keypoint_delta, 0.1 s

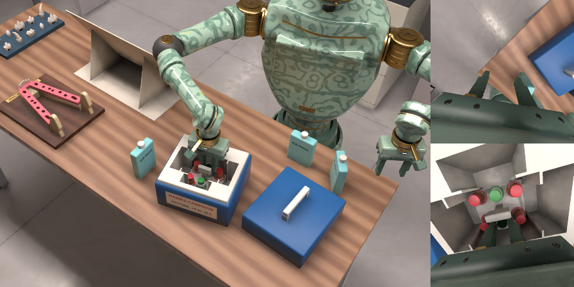R -18 1127 894, 0 100 -1, -92 1 38, 23. L 482 1031 801, 0 100 1, -100 0 7, 54. Base. Camera 1215, 0 75 66, 100 0 0

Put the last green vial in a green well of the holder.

R500501500509499496490499505 L500500500 B500500500
